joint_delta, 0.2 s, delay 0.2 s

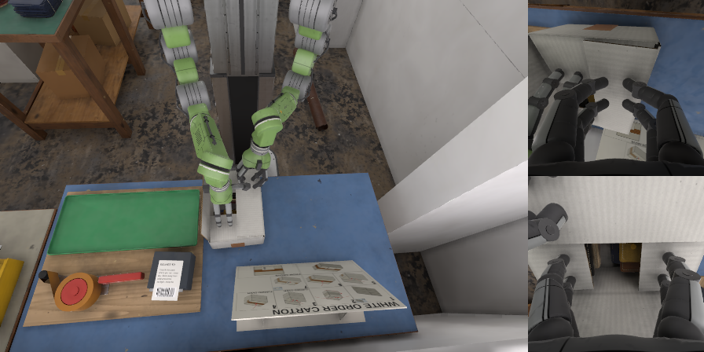R joints -15 -16 69 53 50 -134 64, 479 -87 912, 0 0 -100, 100 1 0, 126, tips 19 -74 147, 18 74 146, -18 74 147, -18 -74 147. L joints -29 -34 55 94 42 -116 -19, 408 4 928, 28 -22 -93, -1 97 -23, 19, tips 18 16 145, 18 -19 147, -18 -18 146, -18 18 147. Torso joints 764. Base. Camera 806 -17 1713, -47 8 -88, 8 100 5

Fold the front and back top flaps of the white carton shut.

R544439629531628411546500t499500500i500499500m500499501r500499500 L500506480504494519492503t501504503i500500500m500500500r500500500 T501 B500500500
